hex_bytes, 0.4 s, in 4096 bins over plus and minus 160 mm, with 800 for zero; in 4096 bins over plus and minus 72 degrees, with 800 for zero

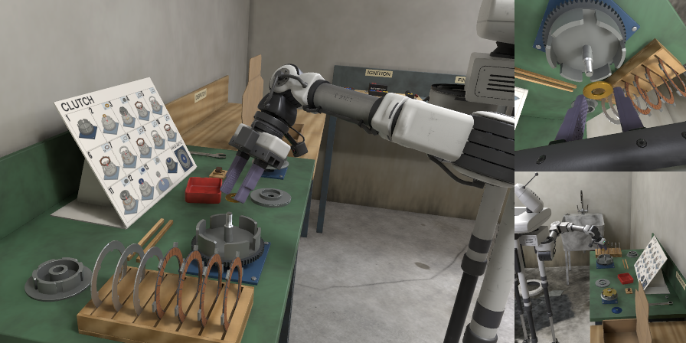R -25 311 727, -43 84 -34, 62 0 -79, 37. Base. Camera 424, 2 35 94, 100 -6 0

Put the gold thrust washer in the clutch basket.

8277FD8787FB7FB7FDB59800800800
